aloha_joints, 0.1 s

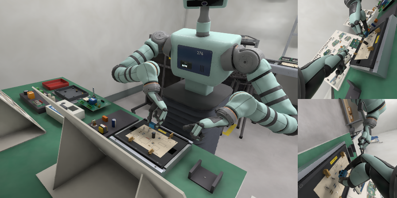R joints 68 25 -48 103 72 -82 1, 510 73 72, 45 0 -89, 0 100 -1, 10, tips 13 23 105, 13 54 105, 6 37 56. L joints 14 48 -3 133 55 -68 29, 491 245 66, 42 -5 -91, -80 45 -39, 0, tips 54 -81 67, 19 -43 63, 4 -43 66. Torso joints 176. Camera 972 413 448, -70 -56 -43, -65 76 7
[0.238, 0.846, -0.050, 2.317, 0.959, -1.188, 0.507, 0.00, 0.054, -0.081, 0.067, 0.019, -0.043, 0.063, 0.004, -0.043, 0.066, 1.178, 0.428, -0.835, 1.801, 1.260, -1.434, 0.021, 0.12, 0.013, 0.023, 0.105, 0.013, 0.054, 0.105, 0.006, 0.037, 0.056, 0.176]

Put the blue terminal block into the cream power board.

[0.237, 0.846, -0.050, 2.318, 0.959, -1.187, 0.506, 0.00, 0.054, -0.081, 0.067, 0.019, -0.043, 0.063, 0.004, -0.044, 0.066, 1.224, 0.315, -0.874, 1.698, 1.193, -1.411, 0.042, 0.00, 0.013, 0.028, 0.104, 0.014, 0.049, 0.104, 0.006, 0.037, 0.056, 0.176]
